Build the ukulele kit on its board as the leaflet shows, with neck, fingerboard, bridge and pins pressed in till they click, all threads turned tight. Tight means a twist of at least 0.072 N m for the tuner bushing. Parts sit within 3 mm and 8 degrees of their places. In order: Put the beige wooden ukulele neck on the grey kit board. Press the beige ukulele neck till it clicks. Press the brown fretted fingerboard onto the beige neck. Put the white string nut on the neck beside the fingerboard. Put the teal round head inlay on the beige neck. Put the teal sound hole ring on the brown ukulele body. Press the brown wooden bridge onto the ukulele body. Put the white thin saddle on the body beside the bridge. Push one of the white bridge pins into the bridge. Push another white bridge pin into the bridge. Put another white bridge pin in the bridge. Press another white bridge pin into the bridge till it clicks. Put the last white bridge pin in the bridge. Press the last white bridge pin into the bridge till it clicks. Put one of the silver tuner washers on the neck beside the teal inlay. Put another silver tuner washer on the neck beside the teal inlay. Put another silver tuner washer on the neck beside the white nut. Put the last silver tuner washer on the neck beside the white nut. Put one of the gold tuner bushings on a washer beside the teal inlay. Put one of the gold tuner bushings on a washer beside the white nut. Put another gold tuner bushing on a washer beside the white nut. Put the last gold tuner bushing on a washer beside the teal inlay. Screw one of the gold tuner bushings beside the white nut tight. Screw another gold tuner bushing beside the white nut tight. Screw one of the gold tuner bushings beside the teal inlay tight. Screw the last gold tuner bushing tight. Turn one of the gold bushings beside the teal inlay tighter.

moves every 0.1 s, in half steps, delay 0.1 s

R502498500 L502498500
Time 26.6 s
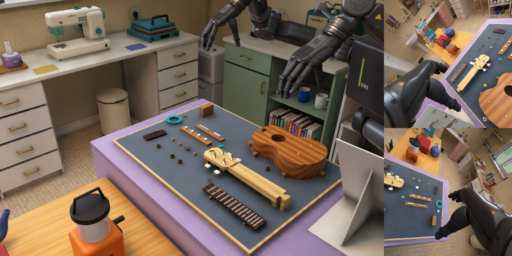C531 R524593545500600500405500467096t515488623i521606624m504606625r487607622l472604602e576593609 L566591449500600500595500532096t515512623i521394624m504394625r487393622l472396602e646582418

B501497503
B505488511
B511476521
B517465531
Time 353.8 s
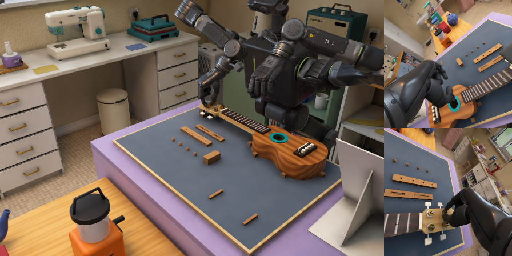C531 R513651549500600499400500494001t514536624i517559626m507544564r490541557l479540552e492581615 L552623500499600500577500564010t517471606i517435608m506457574r490460566l479461559e641596490

R500502498502630500500
R498502496500632500500e525530443
R498502496500630500500t504514495r500501499e496554456
R498504498500628498500
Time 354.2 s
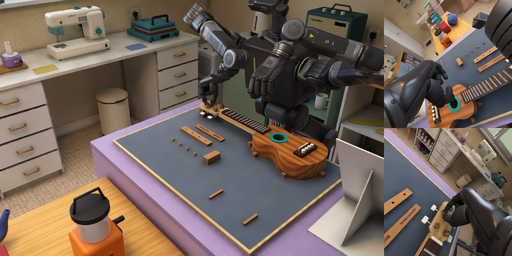C531 R513651549499600500439500579001t514536624i517559626m507545563r490542556l478541551e501587597 L552623500499600500577500564010t517471606i517435608m506457574r490460566l479461559e641596490

R496504498500630498500
R496504498500628500500
R496504496500630500500e481500519
R494502496498630498500
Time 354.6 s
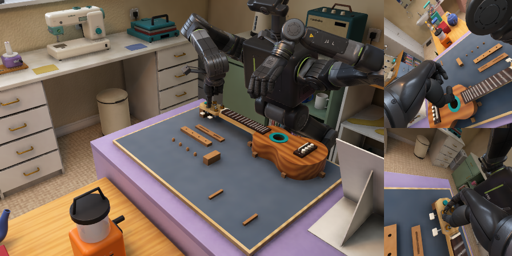C531 R513651549499600500521500598001t515535624i517558626m507545563r490543556l478541551e498594595 L552623500499600500577500564010t517471606i517435608m506457574r490460566l479461559e641596490

R494502498498632498500
R494504498498630498500
R494502498498630498500
R494502500498630500500
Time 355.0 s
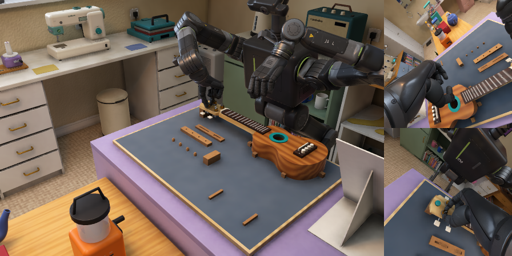C531 R513651549499600500589501546001t515535624i517558626m507545562r490543556l478541551e490592606 L552623500499600500577500564010t517471606i517435608m506457574r490460566l479461559e641596490

R494502500498630500500t505515495i501488495r500501500
R494502500498628498500
R494502500496616498500e502438608
R496502502496598498500e513442591
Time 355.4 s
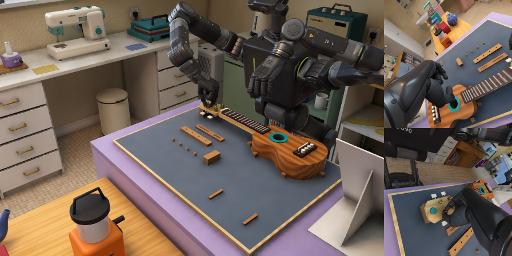C531 R513651549500600501594501465001t516536624i516559625m507545563r490543556l478541551e485584625 L552623500499600500577500564010t517471606i517435608m506457574r490460566l479461559e641596490

R496502500498572500500e512458571
R496502500498552500500t502511497i502490497e505476556
R498500498498528500500t500504499i500496499
Rt499499500i500501500
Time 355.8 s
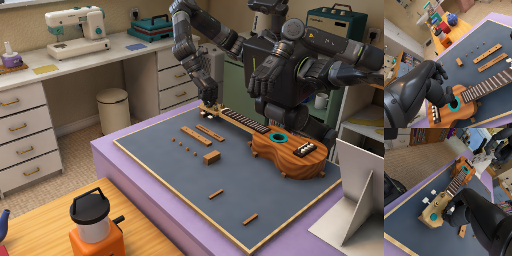C531 R512651549500600501575501433001t517536624i516559625m507545563r490543556l478541551e486580633 L552622500499600500577500564010t517471606i517435608m506457574r490460566l479461559e641596490

R498498498t500499500i500501500
R498496498498498500500t500501500i500499500
R500492500498482500500t500501500i500499500
R502492502500460500500t500497499i499503499
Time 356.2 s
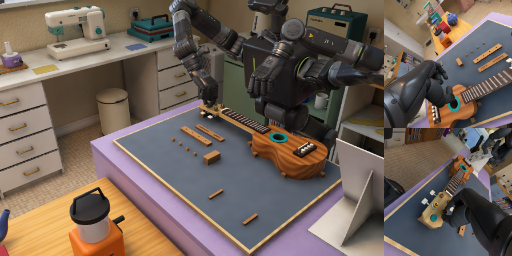C531 R513650549500600500574500433003t516534625i516561626m507545562r490543556l478541551e486580634 L552623500499600500577500564010t517471606i517435608m506457574r490460566l479461559e641596490

R500494500500434500500t500495499i499505499
R498498498502414500500t500495500i500504500m500499504r500498503l500500502
R498500498502392500500t499497500r500497504l500499503
R498502498502378500500t499498501m500499508r500498507l501498506
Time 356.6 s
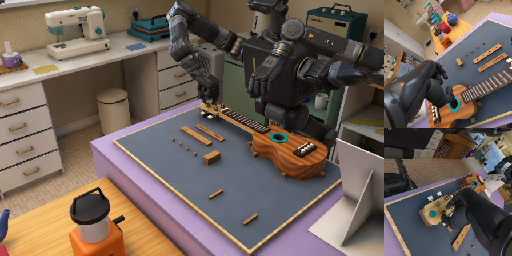C531 R513649550500600500596500473009t516530624i515565625m507544564r490542557l478541552e483586628 L551623500499600500577500564010t517471606i517435608m506457574r490460566l479461559e641596490

R498502498500372500500m500500505e529524404
R498502498500372500500r500499503l500500503
R500502498502370502500m499500502r500500502l500500502
R498504498502370502500m499500502r500500502l500500502
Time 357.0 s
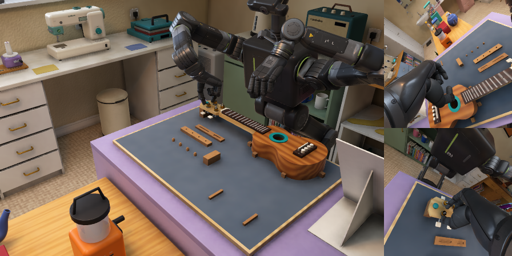C531 R513649550500600499577500564011t515528625i516565625m507544570r490540564l478540558e489595605 L552622500499600500577500564010t517471606i517435608m506457574r490460566l479461559e641596490

R498504498502368502500m500500502r500500502e549488447
R496502498500370502500m500500502r500500502e556458465
R496500498500370502500m500500502e553442485
R496502498502368502500m500500502
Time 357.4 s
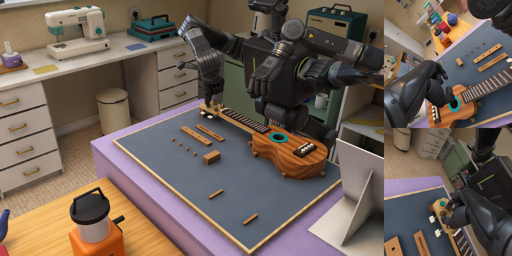C531 R513649550500600499500501600011t515528625i516565625m506543573r490540566l478539559e498591596 L552623500499600500577500564010t517471606i517435608m506457574r490460566l479461559e641596490

R496502498500370502500e523450517
R496502498500370502500e528428537
R494502498500370500500e523422553
R496502500502372500500
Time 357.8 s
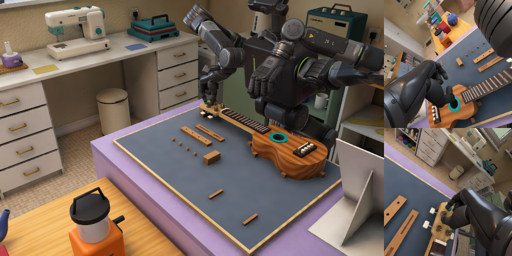C531 R513649550500600500423500564011t515528625i516565625m506543574r490540566l478539559e503581601 L552623500499600500577500564010t517471606i517435608m506457574r490460566l479461559e641596490

R496502498500372500500
R496502498500372500500
R498502498500370500500
R498502498500370500500
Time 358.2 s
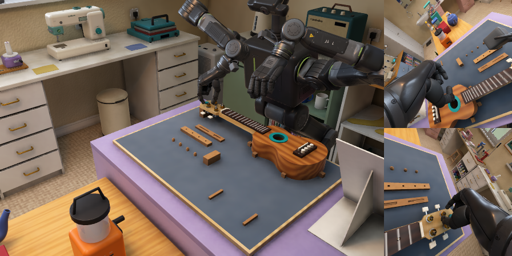C531 R512649549500600500400500493011t515528625i516565625m506543574r490540566l478539559e496579611 L552623500499600500577500564010t517471606i517435608m506457574r490460566l479461559e641596490

R498502498500372498500
R498504498500374498500
R498508498500386498500e445554591
R498512498498404500500e458548576
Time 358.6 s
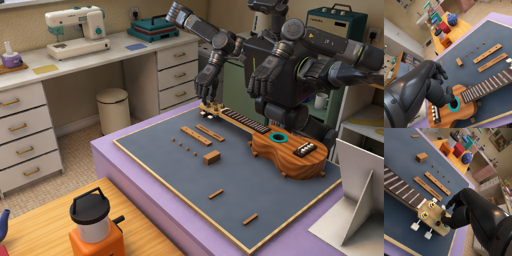C531 R513649549499600500447500415011t515528625i516565625m506543574r490540566l478539559e479590633 L551623500499600500577500564010t517471606i517435608m506457574r490460566l479461559e641596490

R498514498500428498500
R498514498500450498500t500504500i500497500
R498510496500470498500t500506500i500495500
Rt500506500i500495500
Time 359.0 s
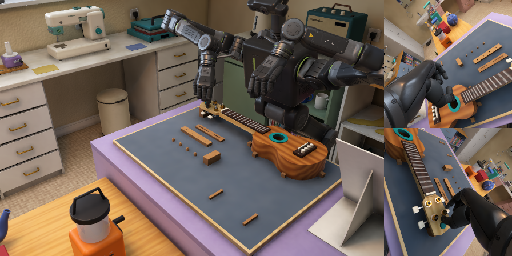C531 R513651549499600500481500402008t515530625i516563626m506543574r490540566l478539559e475597639 L552623500499600500577500564010t517471606i517435608m506457574r490460566l479461559e641596490

Rt499506500i500495500
R498502498500502500500t499501499i500495500
Rt500502499i500497500
Rt501508498i501494498m500500499r500500499
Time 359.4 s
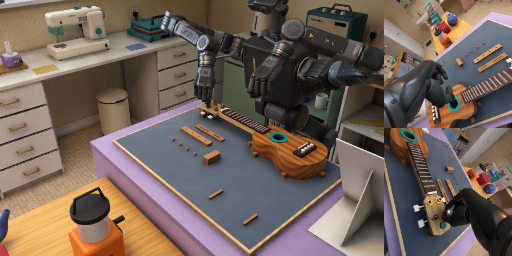C531 R513651549499600500484499401003t515533625i516559626m506544574r490540566l478539559e474598640 L552623500499600500577500564010t517471606i517435608m506457574r490460566l479461559e641596490

Rt501514496i502489496m500500497r500500497l501500498
Rt501517494i502486494
Rm500500497r500500497l501500497
R498502498500512498500t501516495m500500497r500500497
R498502498500530498500m500500497r500500497l500500498
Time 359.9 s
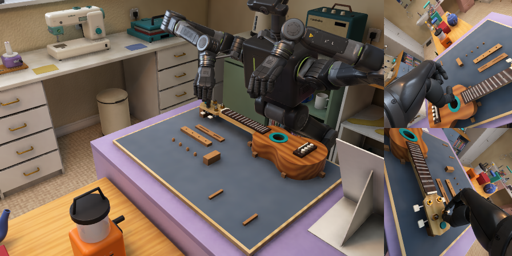C531 R513651549499600500483500401001t515535624i516558625m506544571r490540563l479539557e474598640 L552623500499600500577500564010t517471606i517435608m506457574r490460566l479461559e641596490

R498502498500554500500m500500497r500500497l500500498
R496502498502574500500e536444454
R496502498502596500500t503516495m500500497r500501497l500501498
R496502498500614500500
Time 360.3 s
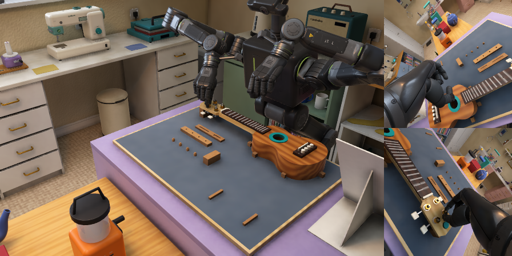C531 R513651549500600500447500415001t514535624i516558625m507544568r490540560l479540554e480590631 L552622500499600500577500564010t517471606i517435608m506457574r490460566l479461559e641596490

R498504498500626502500m500500497r500501498l500501498e575438400
R498502500500632502500
R498502500502632500500m500501497r499501498l500501498
R498502500502630500500
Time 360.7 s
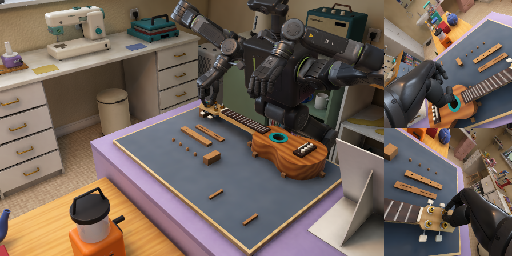C531 R513651550500600499402500483001t514535625i516558625m507544564r490541557l478541552e493582612 L552623500499600500577500564010t517471606i517435608m506457574r490460566l479461559e641596490

R498504500502630500500e562492427
R498504500500630500500r500502499
R498502498500630500500e521526451
R498502498500628500500e492550462
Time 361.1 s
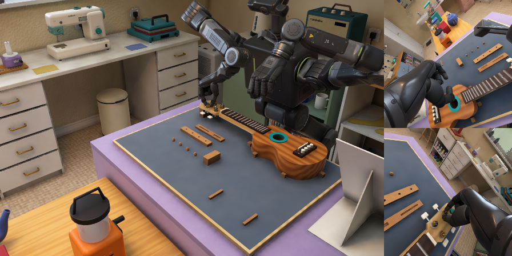C531 R513651550500600499424500565001t514535625i516558625m507545563r490543556l478542551e501585599 L552623500499600500577500564010t517471606i517435608m506457574r490460566l479461559e641596490

R498504498500628500500
R498504500500628500500
R498502500500630500500e489500511
R498502498500630498500
